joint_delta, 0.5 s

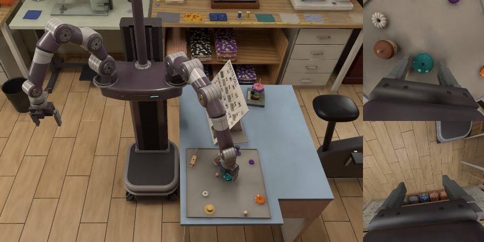R joints 43 14 25 103 0 38 -43, 323 -432 248, 0 0 -100, 0 100 0, 94. L joints 27 67 19 56 -17 42 -59, 474 451 31, -14 14 -98, 71 71 0, 70. Torso joints 803. Base. Camera 1305 183 1374, -66 2 -75, 1 100 1

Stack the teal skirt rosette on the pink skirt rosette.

L499512500492498495503500 B500500500
